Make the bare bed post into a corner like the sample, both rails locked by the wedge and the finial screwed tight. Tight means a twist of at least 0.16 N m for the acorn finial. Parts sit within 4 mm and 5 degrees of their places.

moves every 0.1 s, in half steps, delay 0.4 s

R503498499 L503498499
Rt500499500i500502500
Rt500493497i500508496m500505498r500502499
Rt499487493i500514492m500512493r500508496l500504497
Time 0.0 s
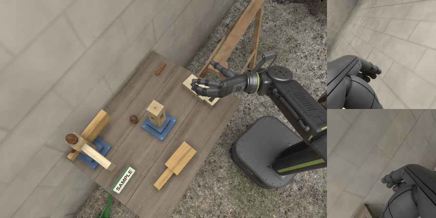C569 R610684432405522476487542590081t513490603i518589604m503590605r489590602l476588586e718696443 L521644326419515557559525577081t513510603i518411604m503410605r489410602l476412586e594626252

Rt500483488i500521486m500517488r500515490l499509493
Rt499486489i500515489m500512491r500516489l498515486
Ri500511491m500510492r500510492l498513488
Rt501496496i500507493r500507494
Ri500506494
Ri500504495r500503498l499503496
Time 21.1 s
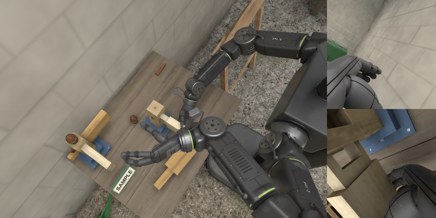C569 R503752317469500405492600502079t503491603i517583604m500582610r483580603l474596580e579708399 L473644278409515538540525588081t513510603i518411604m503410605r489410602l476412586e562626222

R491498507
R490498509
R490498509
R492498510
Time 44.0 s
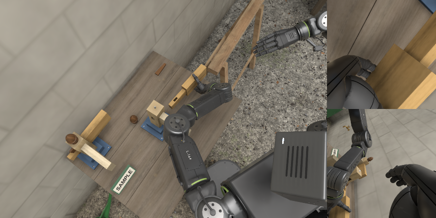C569 R586687371446583512424457452081t512478596i517601597m503600599r489601595l476598578e677678328 L517752378437506578498400505081t511508604i517412603m499416610r481418602l473405581e497702297

hold
hold
hold
hold
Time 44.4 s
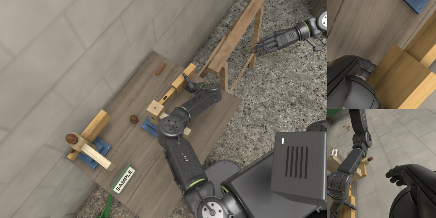C569 R586687371446583512424457452081t512478596i517601597m503600599r489601595l476598578e677678328 L511752379437502578501400503081t511508604i517412603m499416610r481418602l473405581e494701296

hold
L500498496
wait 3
L498496495498496499500
L497494492496494500500
L495492490496490500500
L495492490495490502500
L495492491495490502500e513486510
L497492492495490502500e519474516
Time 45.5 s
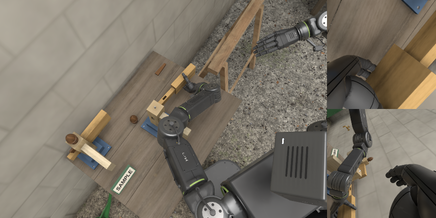C569 R586687371446583512424457452081t512478596i517601597m503600599r489601595l476598578e677678328 L510752379436502577501400504081t511508604i517412603m499416610r481418602l473405581e495701297

L497492492495488502500e521466517
L495492491497488501500e519470516
L496494494497492501500e513480510
hold
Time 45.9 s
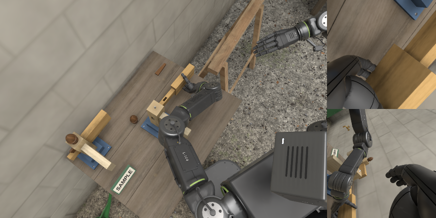C569 R586687371446583512424457452081t512478596i517601597m503600599r489601595l476598578e677677328 L510751377432504573502400507081t511508604i517412603m499416610r481418602l473405581e496699298

hold
hold
hold
hold
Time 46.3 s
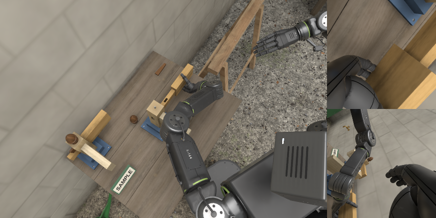C569 R586687371446583512424457452081t512478596i517601597m503600599r489601595l476598578e676678329 L509750377428504569503400509081t511508604i517412603m499416610r481418602l473405581e498695300

L501498496
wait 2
L497496492
L494496489
L491496486e492492499
L491498486e492490499
L491498486e492488499
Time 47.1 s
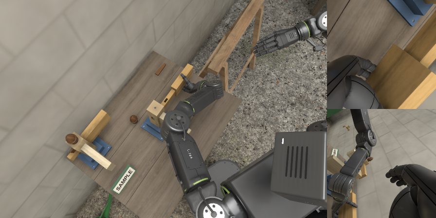C569 R586687371446583512424457452081t512478596i517601597m503600599r489601595l476598578e676678328 L509750376428505569503400510081t511508604i517412603m499416610r481418602l473405581e499695300

L491498486e492490499
L491496486e489490496
L491498484e489492496
L491498484e494492500
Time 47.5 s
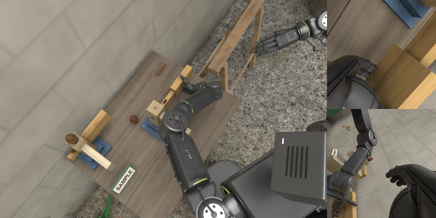C569 R586687371446583511424457452081t512478596i517601597m503600599r489601595l476598578e677678328 L508750375428505569503400509081t511508604i517412603m499416610r481418602l473405581e497693299

L491498486e491492496
L493496486e491492496
L493496486e493492497
L493498486e493488497
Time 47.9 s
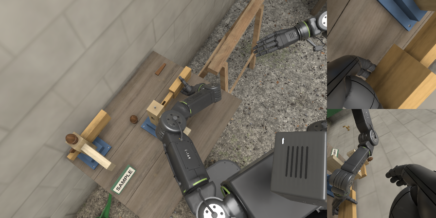C569 R586687371446583511424457452081t512478596i517601597m503600599r489601595l476598578e677678328 L506750372428505569503400509081t511508604i517412603m499416610r481418602l473405581e495692299

L493498486e497486501
L494498489e499488502
hold
hold
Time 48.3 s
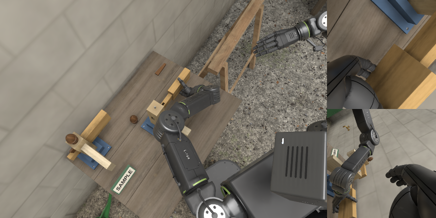C569 R586687371446583512424457452081t512478596i517601597m503600599r489601595l476598578e677677328 L505750371428505569503400509081t511508604i517412603m499416610r481418602l473405581e493690298

hold
L493498486
L485498477501500498500e488484497
L478496468e483470495
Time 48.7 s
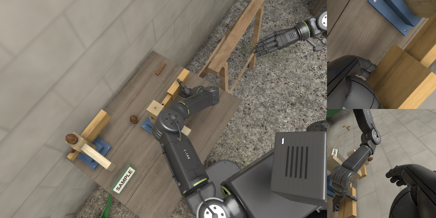C569 R586687371446583512424457452081t512478596i517601597m503600599r489601595l476598578e677678328 L504750370428505569503400509081t511508604i517412603m499416610r481418602l473405581e493689299

L474496462e483462495
L473498459e486460497
L472498457
L471498459
L472498461
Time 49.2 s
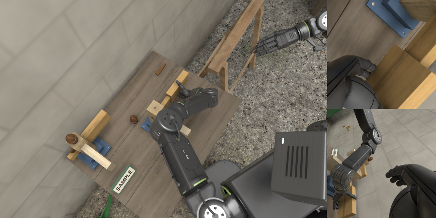C569 R586687371446583511424457452081t512478596i517601597m503600599r489601595l476598578e677677328 L502750366428505569502400509081t511508604i517412603m499416610r481418602l473405581e490685298

L473498464500498500500
L477498465
L480498469
L484498474
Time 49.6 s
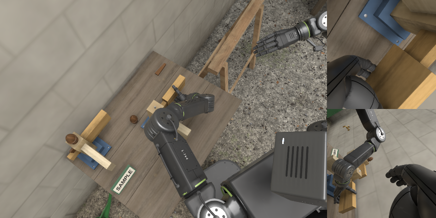C569 R586687371446583511424457452081t512478596i517601597m503600599r489601595l476598578e677677328 L498750360428505569502400509081t511508604i517412603m499416610r481418602l473405581e485680296

L485498477
L488498482
hold
L494498489
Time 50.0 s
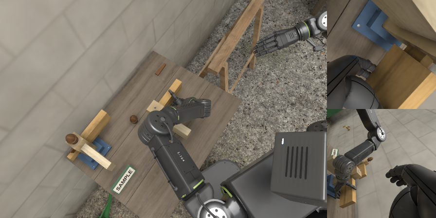C569 R586687371446583512424457452081t512478596i517601597m503600599r489601595l476598578e677677328 L494750355428505569502400509081t511508604i517412603m499416610r481418602l473405581e481679293

hold
hold
hold
hold
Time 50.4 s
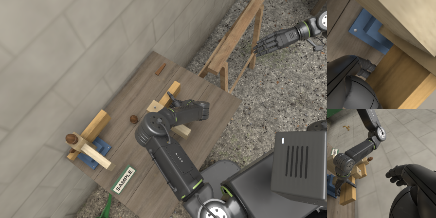C569 R586687371446583511424457452081t512478596i517601597m503600599r489601595l476598578e677677328 L492750353428505569502400509081t510507604i516412603m499416610r480418602l473405581e480679292

Rt500500501i500499501
Rt501502502i499496502m500486502r500493503l500499501
Rt502505504i497492504m500455494r500464503l500485509
Rt501509505i496490505m501443476r501438482l504451507
Rt500509505i497492504m502455464r502445460l506438484
Rl504455464
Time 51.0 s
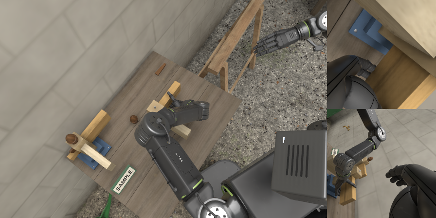C569 R586687371446583511424457452081t513479597i517600598m503597599r489600596l476598578e677677328 L492750353427505569502400509081t508507604i516412603m499416610r480418602l472405581e480679292

Rt499503501i499498501m501495488
Rm501499495r501499492l501498486
Rl501500495
Rr500500498l501500498
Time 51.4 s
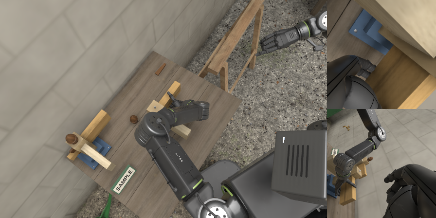C569 R586687371446583511424457452063t513488603i513590603m505538568r491535564l482534567e677677328 L492750353427505569502400509081t508507604i516412603m499416610r480418602l472405581e480679292

Rr500500499 L497498492t500485503i501505502m501504501r501509501l502499499
Rr500500499l500500499 L498498495t501500500i500500501m500501500r500501500l500499500
Lt500501500i500499500m500499500r500499500l500499499
Rl500500499 Lt500501499m500498499r500499500
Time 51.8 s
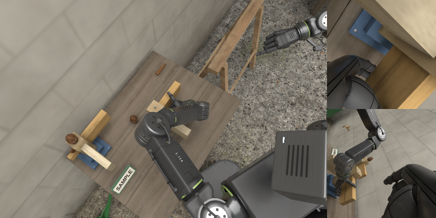C569 R586687371446583511424457452062t513489603i513589604m506537563r492534556l482533551e677677328 L492750353427505569502400509081t508507604i516412603m499416610r480418602l472405581e480679292

L500498496502502501500t500501499i501500500m500497499r500498500l501497497
Lt501501499i501499500m500497498r499498500
L511498489t503508496i501492496m501490494r501487495l503496496e508496507
Re499504502 L525498475t507513493i502488493m503488492r506483493e520482514
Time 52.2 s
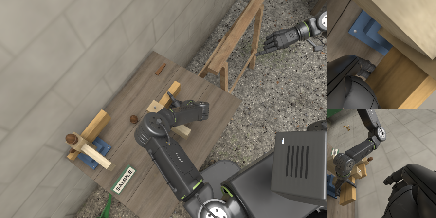C569 R586687371446583512424457452062t513489603i513589604m506537563r492534556l482533551e676677328 L492750352427505569502400509081t507512602i515409602m499413609r480415602l471405580e480679292

L547496456t504512493i502490494m503490493r505490496l504499500e542458525
Re499504504 L565494440t502504498i501497498m503495496r503495497l503502502e571442539
L564470446500500494500i500502501m502498498r504499499l503501501e564424528
L549432474505498481500t500498501m501499498r502499499l502501501e525412501
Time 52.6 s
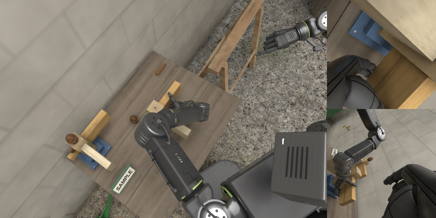C569 R586687371446583511424457452062t513489603i513589604m506537563r492534555l482533550e676677328 L494750351428504569502400508081t510519598i516401599m500405604r482404598l472401576e481678293

L520402497509498467500t500498501r503499499e473408466
L491386505512498458500e431410434
L465386497512498453500e407418408
L448390484512498453500e394428383
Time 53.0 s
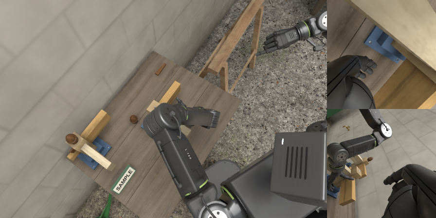C569 R586687371446583511424457452062t513489603i513589604m506537563r492534555l482533550e676678329 L504746343429506570499400508081t512523596i517399597m503400599r488399596l476401577e490666297

L439396469510498452500e394442366
L430402460508496452500e400458351
L422410452506496451500e406474336
L416416445506496451500e417492328
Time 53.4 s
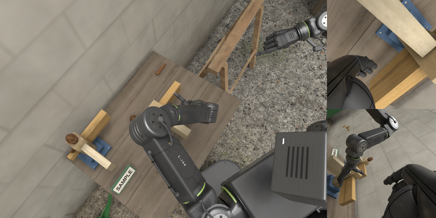C569 R586687371446583511424457452062t513489603i513589604m506537563r492534555l482533550e676678329 L500728343431520570474404501081t512522597i517399597m503399598r489398595l476402578e476652284

L414424440505496450500e431508327
L411430437503494449500
L410436434500494451500
L408442434500494451500
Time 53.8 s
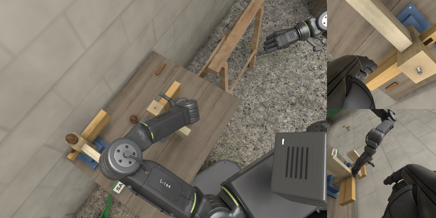C569 R586687371446583512424457452062t513489603i513589604m506537563r492534555l482533550e677678328 L488714336438536569448415498081t512522597i517399597m503399598r489398595l476402578e460646257

L411450432498494452500
L411460432496494451500
L417470433493494452500
L424484436492496454500
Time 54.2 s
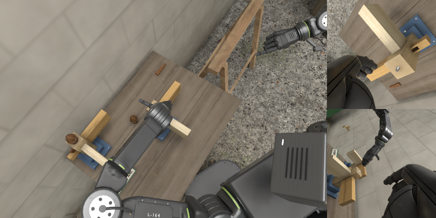C569 R586687371446583512424457452062t513489603i513589604m506537563r492534555l482533550e676678329 L474703325448552568426433496081t512522597i517399597m503399598r489398595l476402578e452652230

L438498445491496458500
L452510458491496464500
L469514470493498474500
L483510483
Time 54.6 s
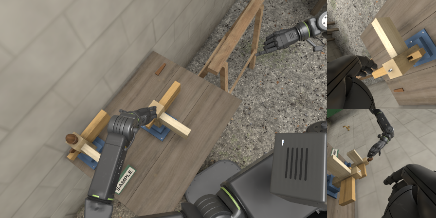C569 R586687371446583512424457452062t513489603i513589604m506537563r492534555l482533550e676678329 L461698314463567564410456495081t512522597i517399597m503399598r489398595l476402578e450662214

hold
hold
L501498498500498500500
hold
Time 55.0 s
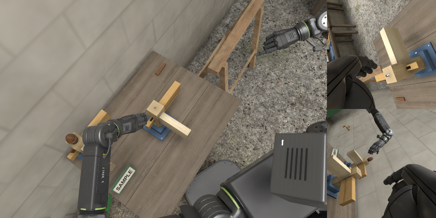C569 R586687371446583512424457452062t513489603i513589604m506537563r492534555l482533550e676678329 L454701309475575561404472496081t512522597i517399597m503399598r489398595l476402578e450666210

hold
B500500501
B502498508
B505494521
B509489537
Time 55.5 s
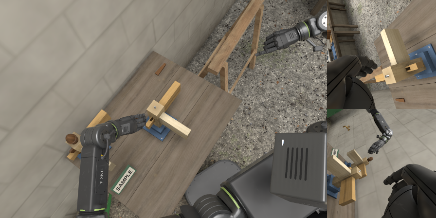C569 R586687371446583512424457452062t513489603i513589604m506537563r492534555l482533550e676678329 L454701309475575561404472495081t512522597i517399597m503399598r489398595l476402578e450666210

B512485551
B515483563
B516481570
B518480574
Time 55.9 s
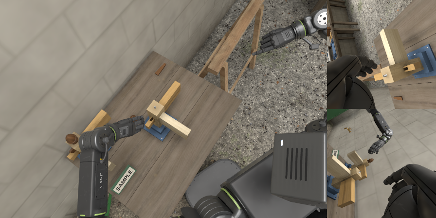C569 R579687373445583509426457448062t513489603i513589604m506537563r492534555l482533550e672678337 L451701304472575559404472490081t512522597i517399597m503399598r489398595l476402578e453666206

B518480575
B517481572
B515482564
B512485553
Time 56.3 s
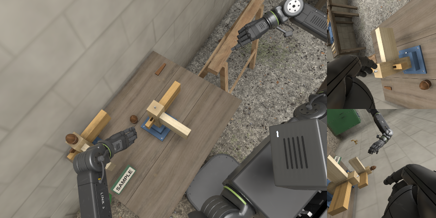C569 R557687381445583498438457435062t513489603i513589604m506537563r492534555l482533550e655678363 L445701288461575553408472471081t512522597i517399597m503399598r489398595l476402578e465666192

B509489540
B506493525
hold
hold
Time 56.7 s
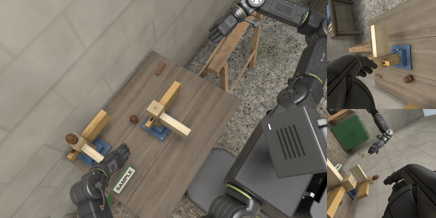C569 R534687384446583487451457424062t513489603i513589604m506537563r492534555l482533550e634678384 L441701272452576544415472455081t512522597i517399597m503399598r489398595l476402578e479666181

hold
hold
hold
hold
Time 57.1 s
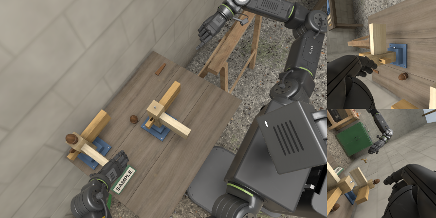C569 R528687384447583485454457422062t513489603i513589604m506537563r492534555l482533550e628677389 L440701268450575542417472451081t512522597i517399597m503399598r489398595l476402578e483667179

R489504496497508492500t500510502i500496501
R476510490491518486500t500515502i500491502
R462520492487526478500t500516501i500489501
R457532500484532474500t500512500i500487500
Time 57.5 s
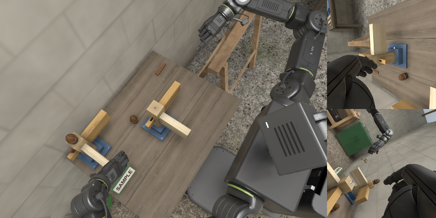C569 R528687384447583485454457422062t513489603i513589604m506537563r492534555l482533550e628678389 L440701268450575542417472451081t512522597i517399597m503399598r489398595l476402578e482666179

R456542508482534474500t500511500i500489500
R457550517482536474500t500507500i500488500
R459558522482536476500t500507500i500495500
R461562528482536476500t500503500i500495500
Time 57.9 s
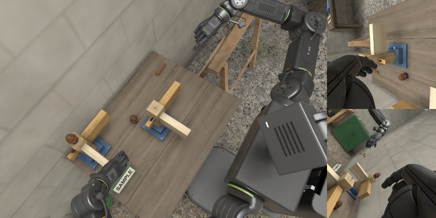C569 R523690383455588486441458431038t513506605i513576605m506537563r492534555l482533550e624682390 L440701268450575542417472451081t512522597i517399597m503399598r489398595l476402578e482666179

R462566532481538477500t500502500i500496500
R463570535481538477500t500502500i500495500m500500499
R462576537483540478500t501516497i502483497m500500498r500501498l500500498
R463578539482540480500t500504499i500495499m499500500r500501500l500500499
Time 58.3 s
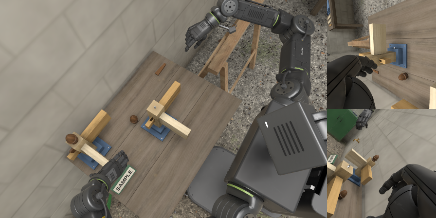C569 R516700387465592484422462450025t513514605i513566605m506537563r492534555l482533550e618687392 L440701268450575542417472451081t512522597i517399597m503399598r489398595l476402578e482666179

R464580542483540483500t500497500i500504500m500500501r500500501
R465584544483540483500i499509501l500500501
R465586544482542484500
R465588544482542484500
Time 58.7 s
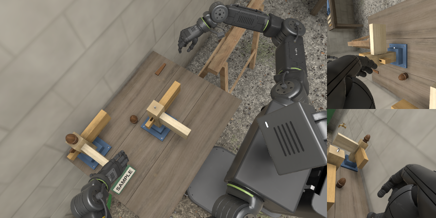C569 R509712393473594480409469473009t513524603i514554604m505537562r492534554l482533549e612692393 L440701268450575542417472451081t512522597i517399597m503399598r489398595l476402578e482666179

R467590545482542486500
R466590547482542486500e460528497
R468594548481544488500
R469594546483544489500
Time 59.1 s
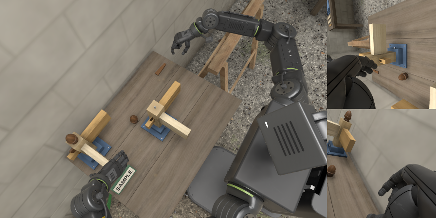C569 R503726400478594475403476498021t513516604i513562605m506537563r492534556l482533550e607697393 L440701268450575542417472451081t512522597i517399597m503399598r489398595l476402578e483666179

R471598547482544491500
R472600545484544492500
R472602545483546493500
R471604542485546494500
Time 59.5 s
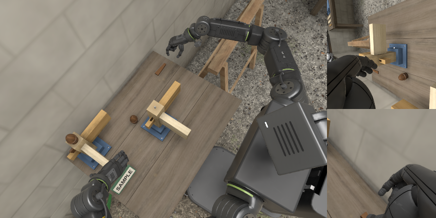C569 R497742408478592469404485524022t513516604i513562605m506537563r492534556l482533550e600702392 L440701268450575542417472451081t512522597i517399597m503399598r489398595l476402578e483667179

R474604539484544496500
R476602534486542497500
R481592527487536499500
R486578520490530498500
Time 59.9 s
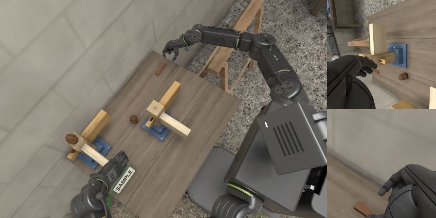C569 R492758415474590465413493549022t513516604i513562605m506537563r492534556l482533550e591709390 L440701268450575542417472451081t512522597i517399597m503399598r489398595l476402578e483667179

R493552512494520500500
R498526506498512499500
hold
hold
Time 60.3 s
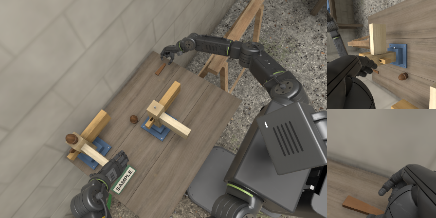C569 R487774420467587464425499566022t513516604i513562605m506537563r492534556l482533550e582716385 L440701268450575542417472451081t512522597i517399597m503399598r489398595l476402578e483667179

hold
hold
hold
hold
